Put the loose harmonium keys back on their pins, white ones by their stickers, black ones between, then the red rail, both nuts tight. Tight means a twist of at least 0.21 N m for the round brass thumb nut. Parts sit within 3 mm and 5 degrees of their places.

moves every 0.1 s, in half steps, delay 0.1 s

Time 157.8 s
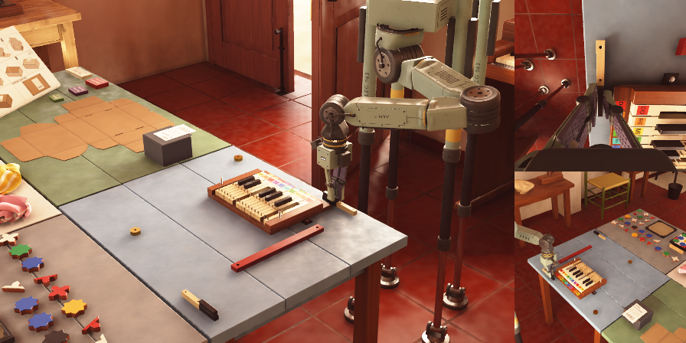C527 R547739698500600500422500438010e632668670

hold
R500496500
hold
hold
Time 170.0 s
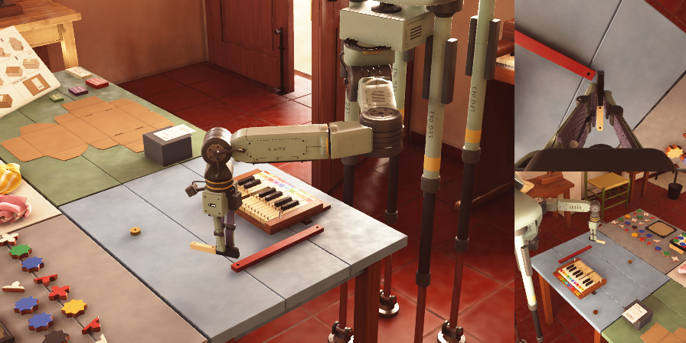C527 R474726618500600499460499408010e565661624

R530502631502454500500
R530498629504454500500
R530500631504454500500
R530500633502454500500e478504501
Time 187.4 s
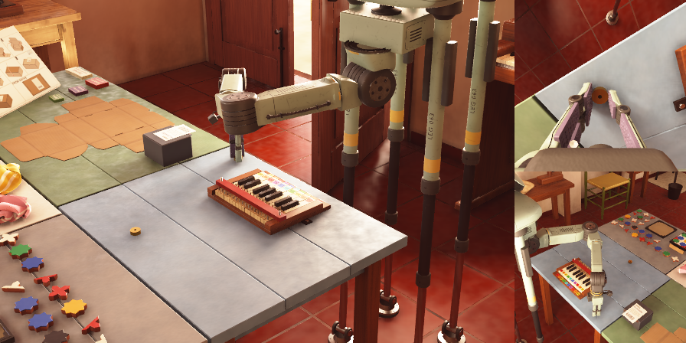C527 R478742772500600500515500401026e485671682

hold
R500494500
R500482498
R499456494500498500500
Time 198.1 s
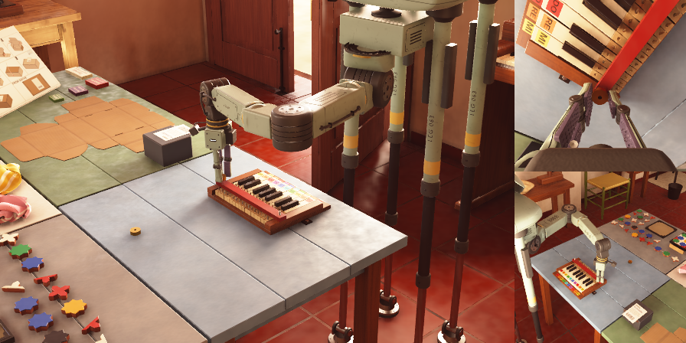C527 R468731718500600500459500409026e516665642

R500502502500618500500
R500502502500618500500
R500502502500616500500
R502502502500618500500e500506500
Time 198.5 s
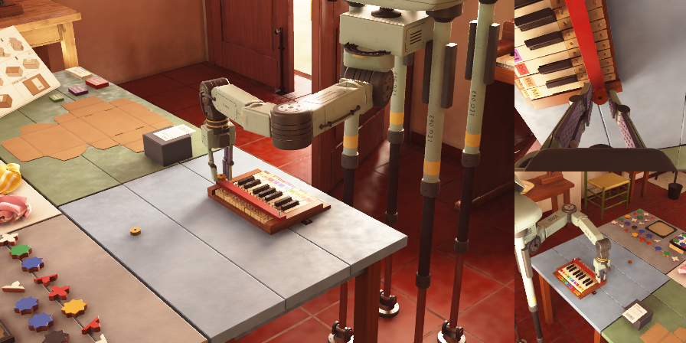C527 R468731718500600500405500468026e516664642

R502502502500618500500
R502502502500614500500
R502502502500616500500
R502502502500616500500
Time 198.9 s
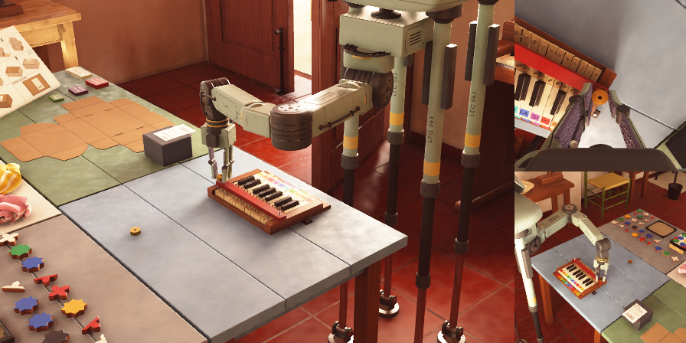C527 R468731718500600500413500549026e516664642

R502502502500620500500
R502502500500620500500
R502502500500618500500
R502502500500616498500
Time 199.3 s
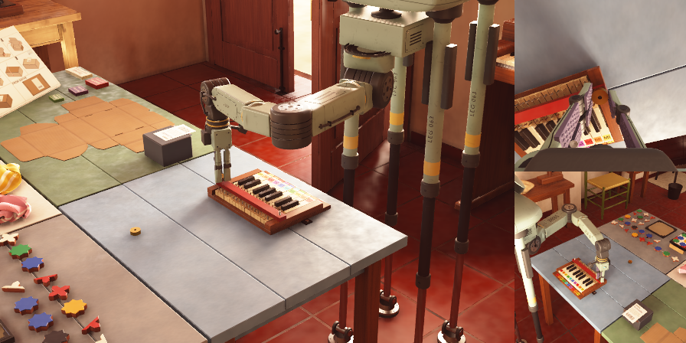C527 R468731718500600500477500597026e516664642

R502502500500612498500
R502502500500596500500
R502502500500570500511
R500502500500516500500
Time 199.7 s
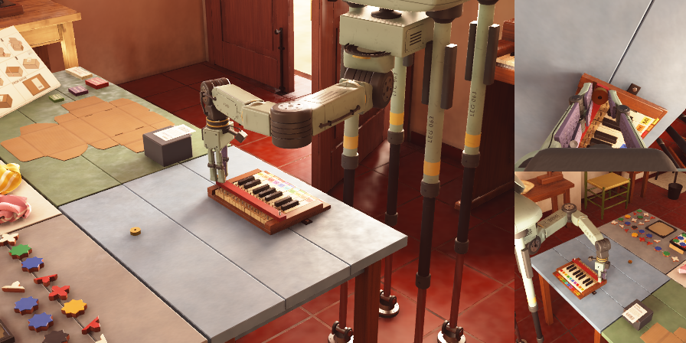C527 R468731719500600500552500586026e516663642

R500500500500464500500e498506500
R500500500500420500500
R500500500500396500500
R500502500500386500500
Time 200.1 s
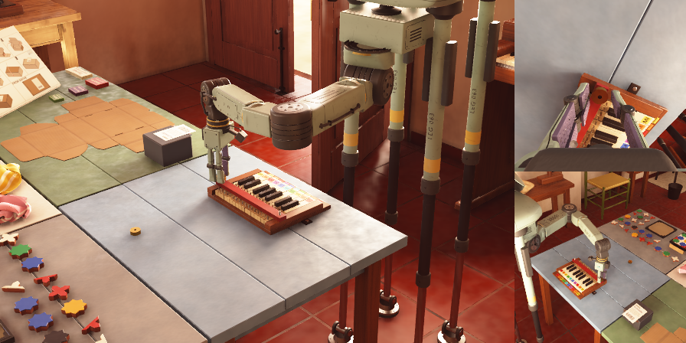C527 R468731718500600500538500592037e516664642

R498498498500384500500
R500500500500384500500
R500500500500384500500
R500500500500382500500
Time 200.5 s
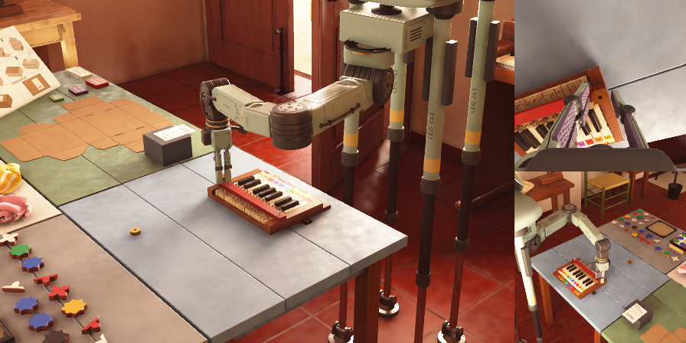C527 R468731718500600500459500591037e516664642

R500500500500384500500
R500500500500384500500e502508500
R500500500500384500500
R500500500500382500500
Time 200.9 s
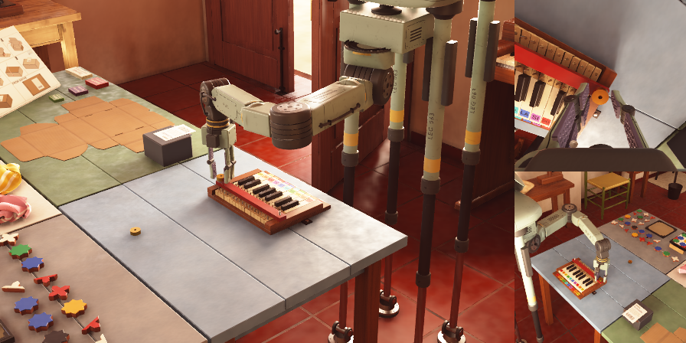C527 R468732718500600500405500531037e516664642

R500496500500384500500
R500500500500384500500e501508496
R500500500500382500500
R500502500500382500500
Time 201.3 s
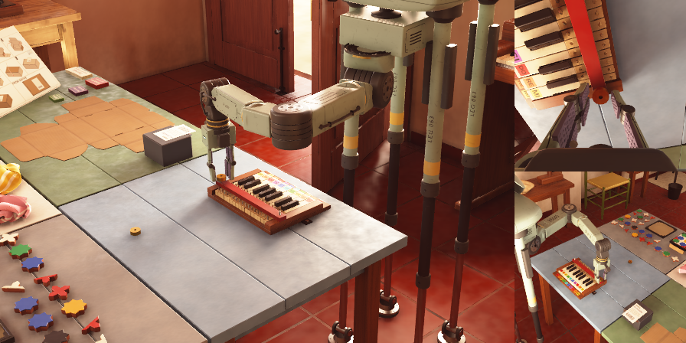C527 R468731718500600500413500451037e516665642

R500504500500382500500
R500500500500384500500
R500498500500382500500
R500498500500384500500
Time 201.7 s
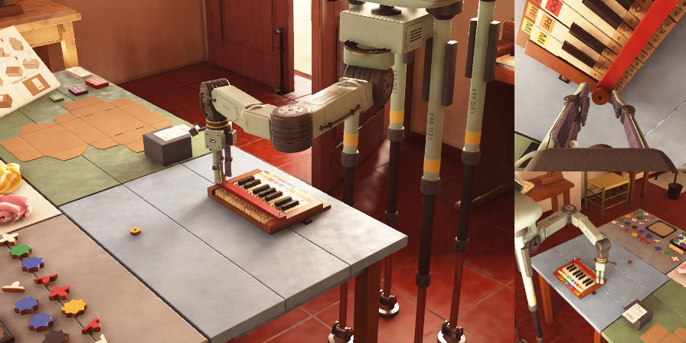C527 R468732718500600500478500402037e516665642

R500500500500384500500
R500500500500386500500
R500500500500382500500e500506500
R500500500500382500500
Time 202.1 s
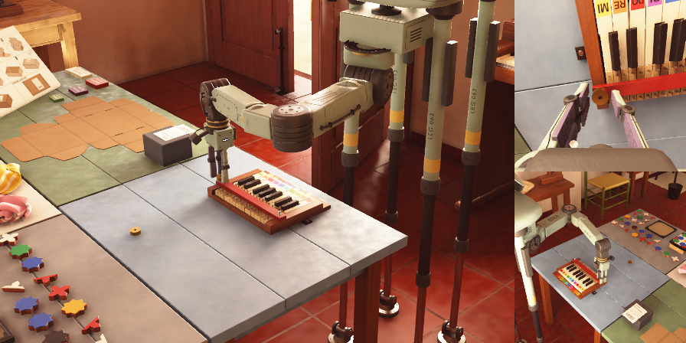C527 R468731718500600501557500418037e516665642

R500500500500384500500
R500500500500406500500
R500500500500428500463
R500500500500460500500
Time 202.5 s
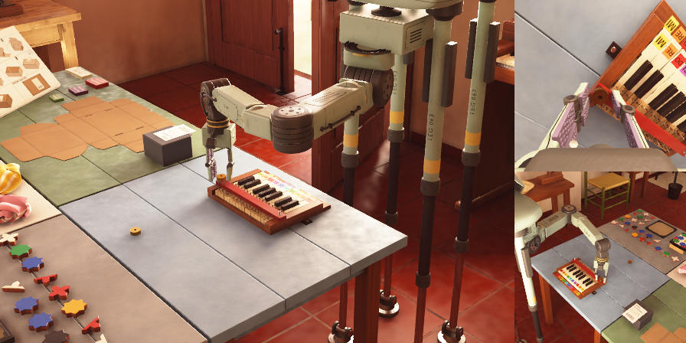C527 R468731718499600500598501482037e516666641

R500500500
hold
hold
R500500500500526500500
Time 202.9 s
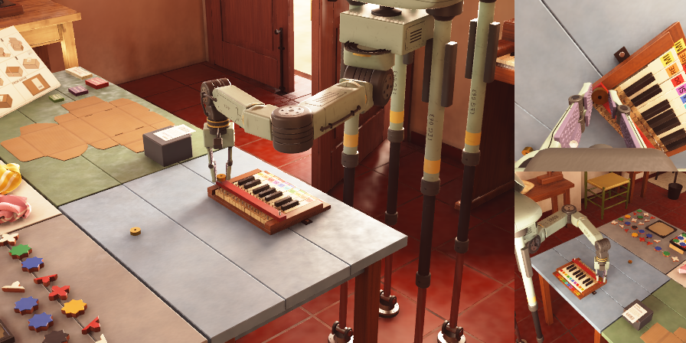C527 R468731718499600500600501500026e516666641

R500500500500556500500e498504502
R500500500500584500500
R500500500500602500500
R500500502500614500500
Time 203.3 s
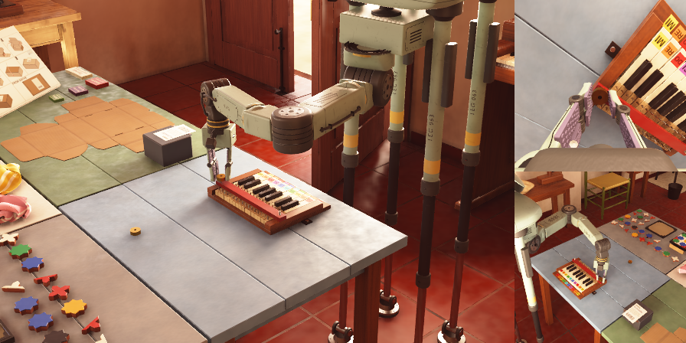C527 R468731718500600500594500466026e516666641

R500500502500616500500
R500500502500616500500e498502502
R500500502500616500500
R500500502500618500500
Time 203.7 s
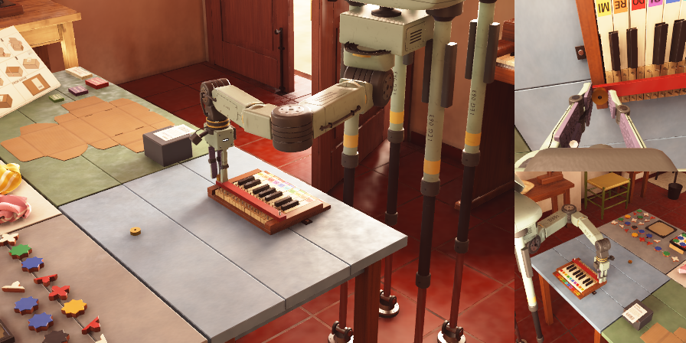C527 R468731718500600500540500408026e516665642

R500500502500618500500
R500500502500618500500
R500500502500618500500
R500500502500618500500
